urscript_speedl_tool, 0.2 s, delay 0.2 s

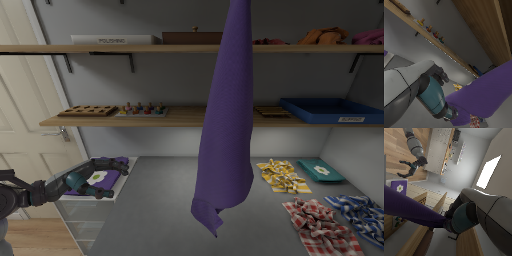R 93 -140 404, -35 31 88, -93 0 -37, 0, tips 21 48 153, 31 64 155, 7 62 153. L -237 351 356, 96 26 -2, -2 0 -100, 80, tips 22 -8 153, 30 -108 154, 6 -108 154. Base. Head 0 26. Camera 1528, 0 43 90, 100 0 0

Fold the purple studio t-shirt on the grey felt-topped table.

speedl(in_tool([0.011, 0.002, -0.013, -0.70, -0.05, -0.19]), a=5) # right
rq_move(255) # right
set_thumb([0.000, 0.000, 0.000]) # right
set_index([0.000, 0.000, 0.000]) # right
set_middle([0.000, 0.000, 0.000]) # right
speedl(in_tool([0.000, 0.000, 0.000, 0.00, 0.00, 0.00]), a=5) # left
rq_move(84) # left
set_thumb([0.000, 0.000, 0.000]) # left
set_index([0.000, 0.000, 0.000]) # left
set_middle([0.000, 0.000, 0.000]) # left
set_base([0.000, 0.000, 0.00])
set_head([0.00, 0.00])
